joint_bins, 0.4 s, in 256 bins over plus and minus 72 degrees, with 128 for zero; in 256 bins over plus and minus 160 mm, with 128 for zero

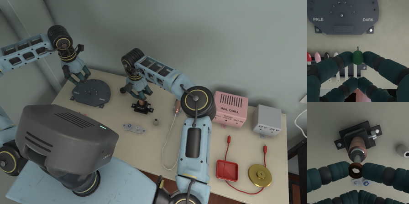R joints 104 0 -105 69 -71 81 -6, 491 56 130, 0 0 -100, -33 -94 0, 8, tips 19 -14 109, 19 10 106, -19 5 108, -19 -5 108. L joints 135 62 -124 108 -69 91 -49, 439 291 214, 0 0 -100, 0 -100 0, 8, tips 19 12 130, 19 -12 131, -19 -6 130, -19 6 130. Torso joints 618. Base. Camera -12 -194 901, 53 19 -83, 31 -95 -2

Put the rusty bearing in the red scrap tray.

133 148 128 155 127 126 132 1 128 126 129 128 132 132 128 131 131 128 126 131 128 128 128 128 128 128 128 0 128 128 128 128 128 128 128 128 128 128 128 128 128 128 128 128
